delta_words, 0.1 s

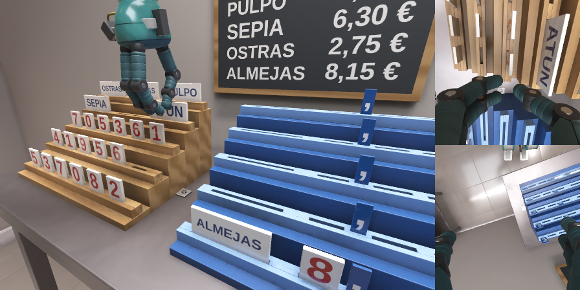R 308 -197 43, 0 100 0, -71 0 71, 126, tips 0 -75 146, 12 74 147, -12 74 147. L -99 47 363, 8 99 13, 48 -16 86, 13, tips 0 16 145, 12 -14 146, -12 -14 146. Base. Head 45 19. Camera 220, 0 32 95, 100 0 0

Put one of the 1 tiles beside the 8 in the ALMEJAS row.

R right 0 L left 15 up 5 away 18 tipaway 0 open 1t500499500i500499500m500499500 B500500500
